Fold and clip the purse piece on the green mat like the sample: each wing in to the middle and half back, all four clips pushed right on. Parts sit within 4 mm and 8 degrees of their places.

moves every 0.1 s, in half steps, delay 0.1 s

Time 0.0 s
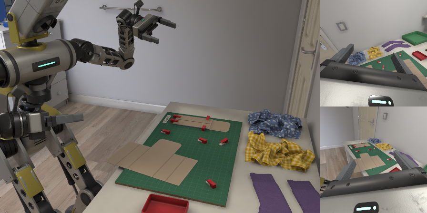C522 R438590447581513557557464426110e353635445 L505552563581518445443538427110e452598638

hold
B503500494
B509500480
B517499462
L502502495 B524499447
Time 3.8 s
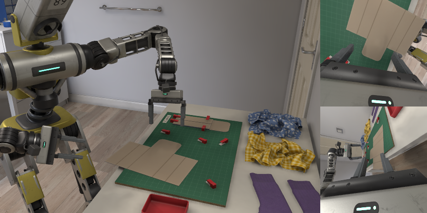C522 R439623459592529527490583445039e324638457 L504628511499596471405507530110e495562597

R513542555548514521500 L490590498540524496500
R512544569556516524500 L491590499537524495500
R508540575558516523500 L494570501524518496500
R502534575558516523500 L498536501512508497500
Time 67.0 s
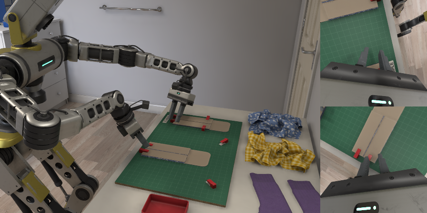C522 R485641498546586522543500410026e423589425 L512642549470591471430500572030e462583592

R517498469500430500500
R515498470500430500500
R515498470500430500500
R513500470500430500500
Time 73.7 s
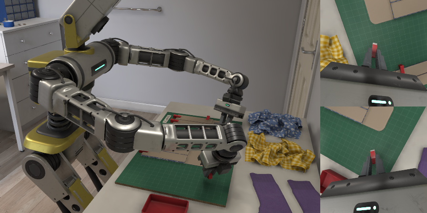C522 R536643458484586548595500532012e474588419 L556643521471591471429500571012e517584583

R440492552502542499500 L416494473499470503500
R428500561500546500500 L404498469500466500500
R424510565501550502500 L394504465500462500500
R425520565501552502500 L391510464498460501500
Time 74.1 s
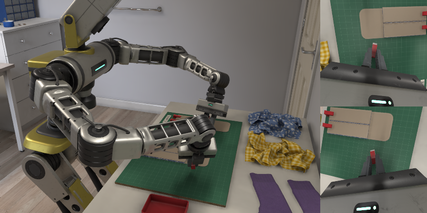C522 R523641468499586551600499503012e460589406 L539641515478591465416500554012e514584596

R444534552503542501500 L413526470499468503500
R471546534502528499500 L446538475499476503500
R491538515501514502500 L474534485499486503500e501508493
R498516505501506502500 L491514493e502500495
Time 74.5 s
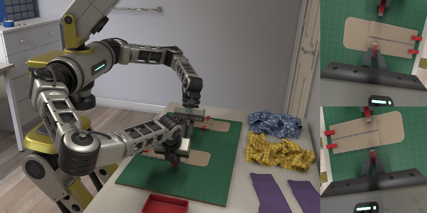C522 R511648479514586549596500472012e453592401 L521646509487591460405500532012e512586600

L499500498
R500500500 L500500500
hold
hold
R502504504499498498500 L502508499502500499500
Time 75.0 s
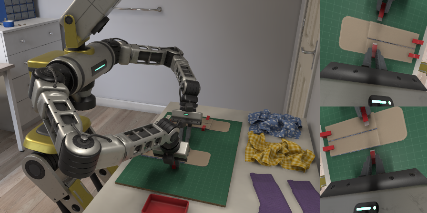C522 R511650479515586549595500470012e453593402 L520648508487590459405500530012e512586600

R505510507 L502516499
R507508510 L502518499
R506504513 L502516499
R506502519
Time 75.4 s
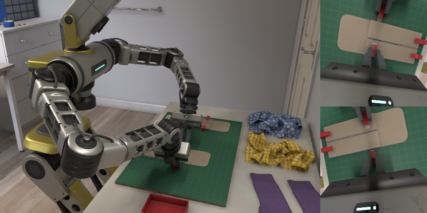C522 R512651481515586549596500471012e454593402 L520650507487591460405500530012e512587599

R507502521e518498512 L501512502
R508502525
R508502523
R506502519
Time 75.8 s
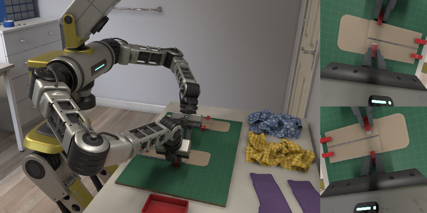C522 R513651485515586549596500471012e457593405 L520650507487590459405500530012e512587599

R505502517
L502502504
L505492511
R502502499 L512490532
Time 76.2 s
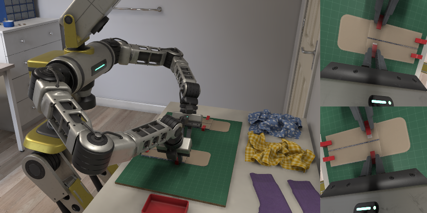C522 R514651488515586549596500471012e459594406 L520650508487591460405500530012e512587599

L517492549
L515502550
L511510537
L505514517
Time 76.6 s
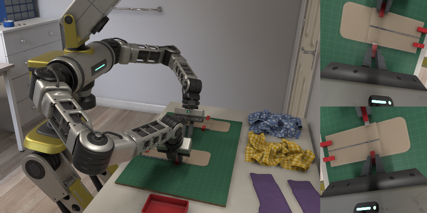C522 R514651488515586549596500471012e459594406 L523649517488591460405500530012e509586606

L502514504
L499510492
L496504485
L494502481
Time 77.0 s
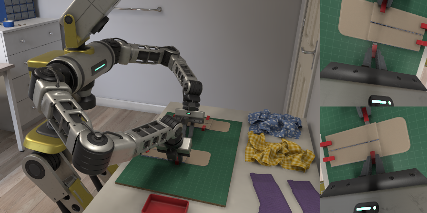C522 R514651488515586549596500471012e459594406 L523652517488591460405500530012e509587606

L492502477
L492502477
L493502479
R500502500 L494502481
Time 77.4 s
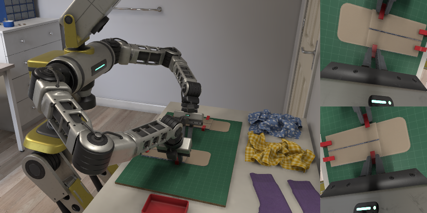C522 R514651488515586549596500471012e459594406 L522652512488591460405500530012e510588603

L496502485
L498502490
hold
hold
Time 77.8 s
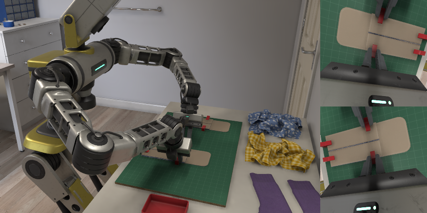C522 R514651488515586549596500470012e459594406 L521652511488591460405500530012e511588601

R501502502500500500514 L498502496500500500514
hold
L498502496
hold
R498484494500500500504 L502486506500500500504
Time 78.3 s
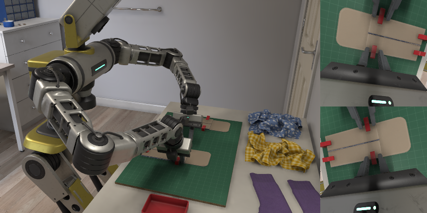C522 R514652488515586549596500470026e459594407 L521652510488591460405500530026e511588601

R495458483 L507460517
R490438467500500500510 L512438532500500500510
R484432452 L513430546
R485436450 L515436550
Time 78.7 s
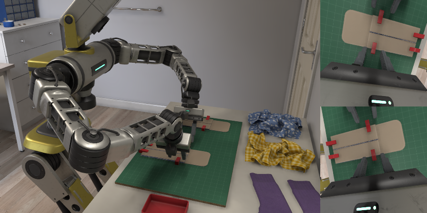C522 R513642483515586549595500470040e455588402 L523643515488591460405500530040e509583607

R486450456 L514448544
R489468470 L509468531
R496486486 L504486514
hold
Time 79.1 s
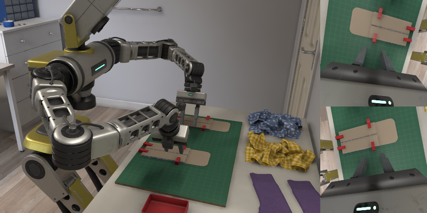C522 R510633475516586549596500470040e450585398 L525633523488591460405500530040e506580612

hold
hold
L500500500
hold
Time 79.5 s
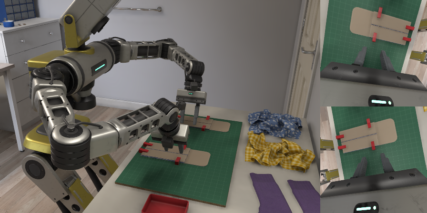C522 R510633475515586549596500471040e450585398 L525633523488591460405500530040e506579612

hold
hold
hold
hold
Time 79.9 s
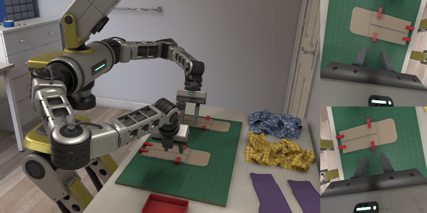C522 R510633475515586549596500471040e450585398 L525633523488591460405500530040e506579612

hold
hold
hold
hold
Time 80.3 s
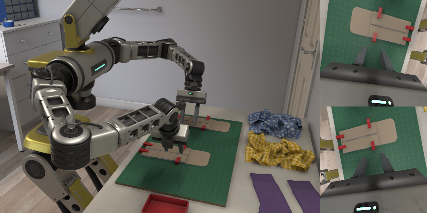C522 R510633475515586549596500471040e450585398 L525633523488591460405500530040e506579612

done
